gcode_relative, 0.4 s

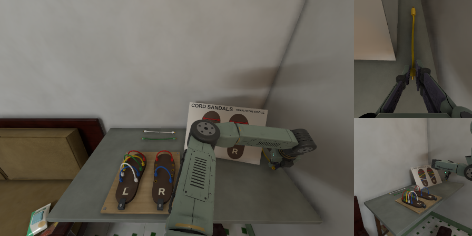R 709 -450 52, 32 -16 -93, -14 -98 12, 12. Base. Camera 245 6 609, 84 6 -54, 7 -100 0

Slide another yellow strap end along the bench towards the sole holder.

G91 G1 X-81.5 Y36.8 Z2.4 A-0.2 B-0.1 C-11.4 S0.0
